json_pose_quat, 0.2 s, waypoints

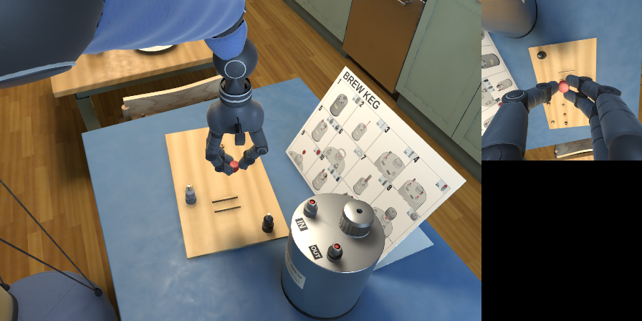R 755 -86 213, 0 0 -100, -99 14 0, 9, tips 0 -16 176, 15 16 177, -15 14 178. Base. Camera 651 -658 845, 13 67 -73, 98 -19 0
{"arm": {"position": [0.755, -0.086, 0.213], "rotation": [0.001, -0.656, 0.755, 0.002], "gripper": 0.009, "thumb": [0.000, -0.016, 0.176], "index": [0.015, 0.016, 0.177], "middle": [-0.015, 0.014, 0.178]}, "base": [0.000, 0.000, 0.000]}

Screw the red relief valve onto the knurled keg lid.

{"arm": {"position": [0.783, -0.116, 0.237], "rotation": [-0.001, -0.714, 0.700, -0.002], "gripper": 0.000, "thumb": [0.000, -0.004, 0.171], "index": [0.015, 0.007, 0.174], "middle": [-0.015, 0.004, 0.174]}}
